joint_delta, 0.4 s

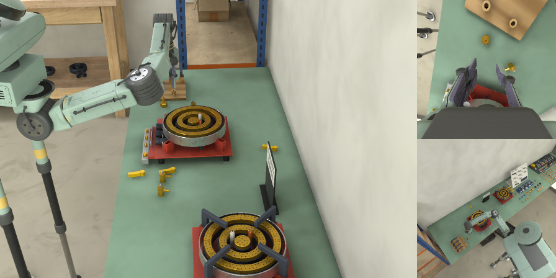R joints -5 107 -80 93 108 -99 -29, 529 417 117, 0 -1 -100, 76 65 0, 40. Torso joints 618. Base. Camera 1027 -1223 1005, -17 81 -56, 98 19 -1

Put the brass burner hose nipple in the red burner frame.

R447459468509459534452500 B500500500
